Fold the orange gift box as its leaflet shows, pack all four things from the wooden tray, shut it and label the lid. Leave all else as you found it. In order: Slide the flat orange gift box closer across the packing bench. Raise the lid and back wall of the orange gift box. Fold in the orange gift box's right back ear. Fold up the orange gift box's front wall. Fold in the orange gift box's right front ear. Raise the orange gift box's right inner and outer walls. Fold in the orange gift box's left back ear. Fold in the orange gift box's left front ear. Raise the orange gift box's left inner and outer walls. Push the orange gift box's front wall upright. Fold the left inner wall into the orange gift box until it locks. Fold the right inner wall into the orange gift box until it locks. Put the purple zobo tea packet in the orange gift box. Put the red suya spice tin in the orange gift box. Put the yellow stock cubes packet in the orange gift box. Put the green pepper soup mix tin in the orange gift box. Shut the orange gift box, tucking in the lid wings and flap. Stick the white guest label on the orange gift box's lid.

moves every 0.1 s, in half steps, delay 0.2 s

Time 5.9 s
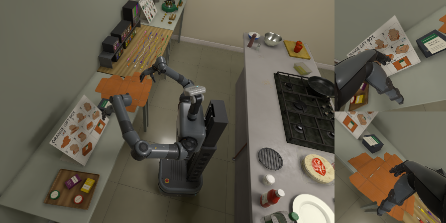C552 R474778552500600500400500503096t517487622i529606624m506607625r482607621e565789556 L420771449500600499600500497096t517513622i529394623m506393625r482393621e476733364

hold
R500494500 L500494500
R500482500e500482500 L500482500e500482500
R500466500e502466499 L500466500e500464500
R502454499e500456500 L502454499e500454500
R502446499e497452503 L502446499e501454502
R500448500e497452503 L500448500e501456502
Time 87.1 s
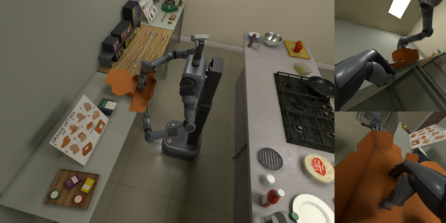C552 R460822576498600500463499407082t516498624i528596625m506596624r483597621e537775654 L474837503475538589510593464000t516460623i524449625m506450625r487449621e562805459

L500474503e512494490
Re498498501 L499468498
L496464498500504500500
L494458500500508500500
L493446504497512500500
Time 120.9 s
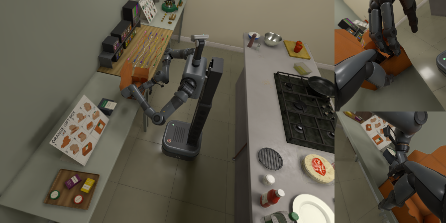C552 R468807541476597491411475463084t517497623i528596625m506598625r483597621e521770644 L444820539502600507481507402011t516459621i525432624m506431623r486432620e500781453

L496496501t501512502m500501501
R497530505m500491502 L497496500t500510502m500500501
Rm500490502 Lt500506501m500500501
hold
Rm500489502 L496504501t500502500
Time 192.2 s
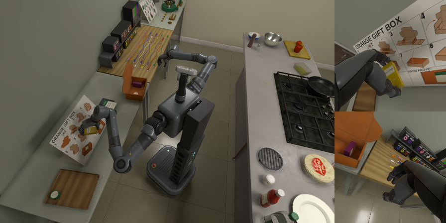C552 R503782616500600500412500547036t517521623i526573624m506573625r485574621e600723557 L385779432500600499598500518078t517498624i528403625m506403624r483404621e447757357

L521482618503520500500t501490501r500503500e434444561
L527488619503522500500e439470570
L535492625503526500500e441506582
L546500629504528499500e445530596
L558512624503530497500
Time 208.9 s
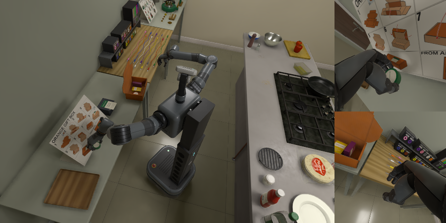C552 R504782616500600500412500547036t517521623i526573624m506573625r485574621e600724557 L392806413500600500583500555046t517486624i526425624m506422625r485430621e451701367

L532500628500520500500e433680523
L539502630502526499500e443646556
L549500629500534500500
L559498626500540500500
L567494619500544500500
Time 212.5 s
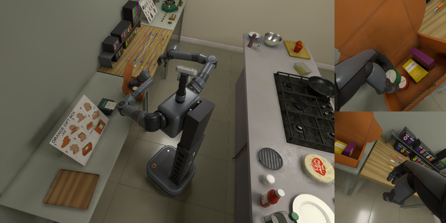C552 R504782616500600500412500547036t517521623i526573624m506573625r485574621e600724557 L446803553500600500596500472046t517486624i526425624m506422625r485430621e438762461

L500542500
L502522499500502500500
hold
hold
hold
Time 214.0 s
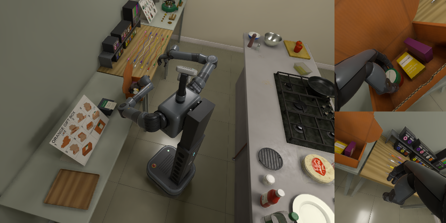C552 R504782615500600500412500547036t517521623i526573624m506573625r485574621e600724557 L446815553500600500596500471046t517486624i526425624m506422624r485430621e439767459

hold
hold
Lt500489499i500504500
hold
hold
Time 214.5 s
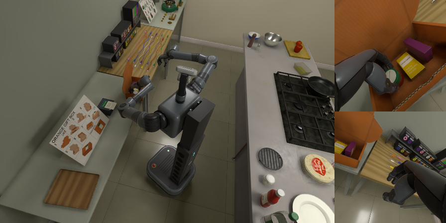C552 R504782615500600500412500547036t517521623i526573624m506573625r485574621e600724557 L446815553500600500596500471046t517486624i526425624m506422624r485430621e439767459

L496506498t500490499m500505499
L496502498t500496500i500502500m500502500
L497502500t500501500i500499500m500499500
L499502498t500501500m500499500r500499500
Lt500501500i500498500m500498500r500497500
L499500498t500502500i500497500m500498500r500496500
L500492500t500504500i500495500m500495500r500495500
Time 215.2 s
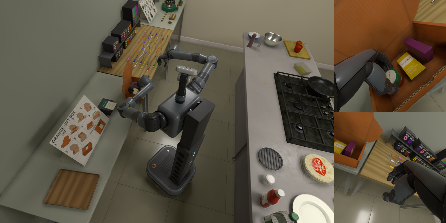C552 R504782616500600500412500547036t517521623i526573624m506573625r485574621e600724557 L446814553500600500596500471049t516488624i526424624m506421625r485430621e439767459

L500478500t500506500i501491500m500493500r499488500
L500456500t500504500m500495500r499488500
L500440500
L500432500
L502430496500502497500e488472502
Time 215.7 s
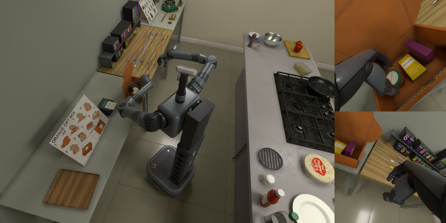C552 R503782616500600500412500547036t517521623i526573624m506573625r485574621e600724557 L446810553500600500596500471062t516493624i527415625m506414625r484417621e438765459

L506436479500514487500e473480478
L509440458501528473500e460492453
L511432436501542457500
L510418418500554450500
L499412409502558459500t501499500
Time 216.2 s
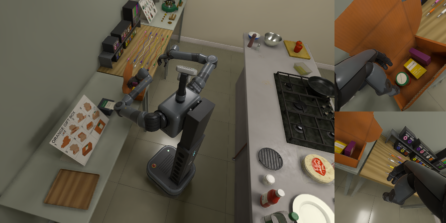C552 R504782616500600499412500547036t517521623i526573624m506573625r485574621e600724557 L448791547514599499590487458063t516494624i527414624m506414624r484414621e430761450

L482414408505556472500
L458418407508552491500
L436420405512550505500
L423420403516548518500
L417418402518544527500
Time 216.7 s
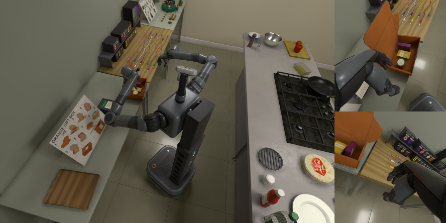C552 R503782616500600499412500547036t517521623i526573624m506573625r485574621e600724557 L445770525536593490556470423063t517493624i527414624m506414624r484414621e422760432

L420420408517540530500
L427424417516536531500
L442438434513530528500
L456454451510520521500
L475476474503510510500
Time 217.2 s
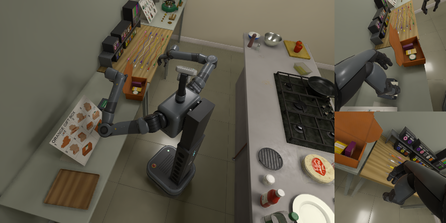C552 R503782616500600500412500547036t517521623i526573624m506573625r485574621e600724557 L423748501510599496525494403063t517493624i527414624m506414624r484414621e419755408

L492492494500504503500
L498500501
hold
hold
hold
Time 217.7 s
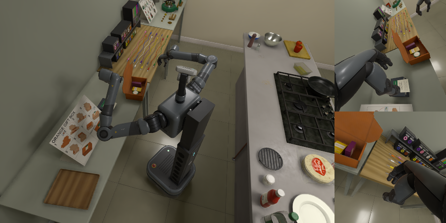C552 R503782616500600500412500547036t517521623i526573624m506573625r485574621e600724557 L416742494500600500515500401063t517493624i527414624m506414624r484414621e419753403

B500500498
B500500493
B500500484
B500500474
R504500502 L504500502 B500500465
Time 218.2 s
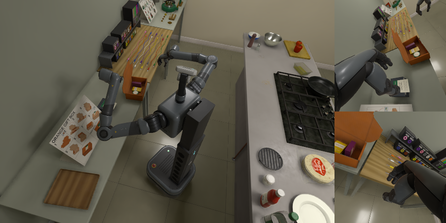C552 R504782616500600500412500548036t517521623i526573624m506573625r485574621e601724557 L416742495500600500515500401063t517493624i527414624m506414624r484414621e419753403

B500500458
R503500500 B500500451
L501500502 B500500445
R502500499 B500500439
B500500433
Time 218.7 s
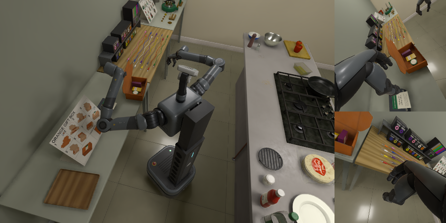C552 R529782619500600500419500559036t517521623i526573624m506573625r485574621e616723547 L425742512500600500501500400063t517493624i527414624m506414624r484414621e415753420

R503500500 L501498502 B500500427
B500500423
B500500421
B500500419
B500500417
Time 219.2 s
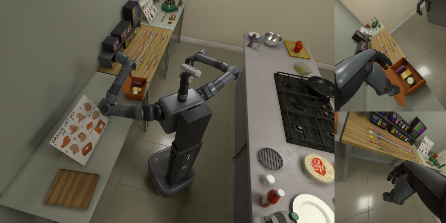C552 R575782617500600500437500578036t517521623i526573624m506573625r485574621e641723525 L447742539500600500476500403063t517493624i527414624m506414624r484414621e413753454

B500500416
B500500417
B500500418
B500500420
B500500424
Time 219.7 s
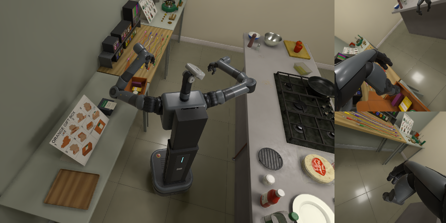C552 R626782598500600500464500593036t517521623i526573624m506573625r485574621e661723491 L481742564500600500447500415063t517493624i527414624m506414624r484414621e423753492

B500500429
L499500498 B500500434
B500500438
B500500445
B500500452
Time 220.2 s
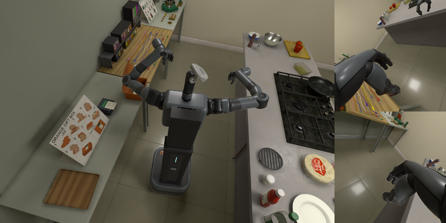C552 R666782569499600500491500600036t517521623i526573624m506573625r485574621e670723455 L517742576500600500426500433063t517493624i527414624m506414624r484414621e442753523

L497500500 B500500460
R496498501 B500500468
B500500476
R497500503 L497500500 B500500484
R498500504 B500500492
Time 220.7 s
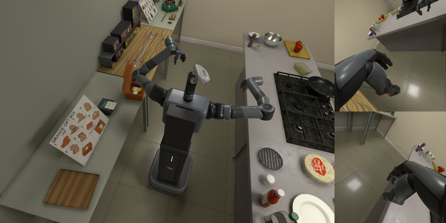C552 R686782545499600500508500600036t517521623i526573624m506573625r485574621e670723433 L541742578500600500415500447063t517493624i527414624m506414624r484414621e457753539

L497500500 B503500498
B510500501
B519500501
B527500500
B536500500
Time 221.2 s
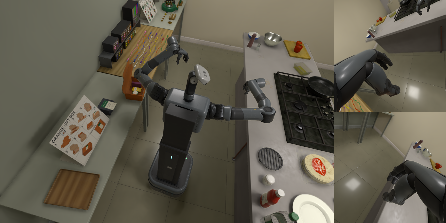C552 R689782542500600500511500599036t517521623i526573624m506573625r485574621e671724431 L545742578500600500414500450063t517493624i527414624m506414624r484414621e461753543

B543500500
B550500500
B556500500
B561500500
B564500500
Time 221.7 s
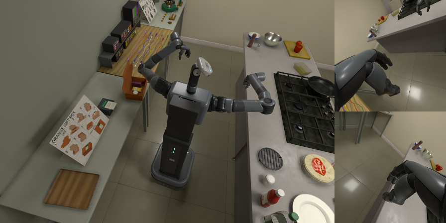C552 R696782562500600500511500599036t517521623i526573624m506573625r485574621e677724451 L551742598500600500414500449063t517493624i527414624m506414624r484414621e467753563

B567500500
B569500500
B570500500
B569500500
B567500500
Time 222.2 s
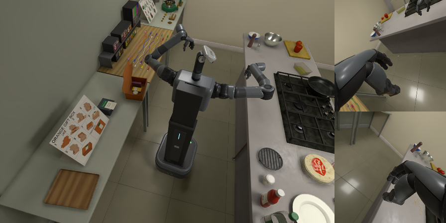C552 R709782599500600500511500599036t517521623i526573624m506573625r485574621e691724491 L564742635500600500414500449063t517493624i527414624m506414624r484414621e481753603

B564500500
B560500499
B555500499
B549500500
B542500500
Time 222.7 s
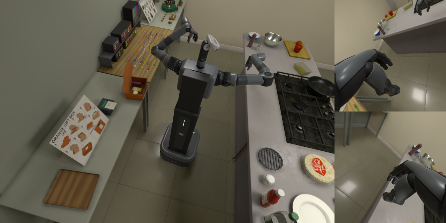C552 R720782630500600500511500599036t517521623i526573624m506573625r485574621e701724518 L575743666500600500414500450063t517493624i527414624m506414624r484414621e490753630

B534500500
B527500500
B518500500
B509500500
B502500502
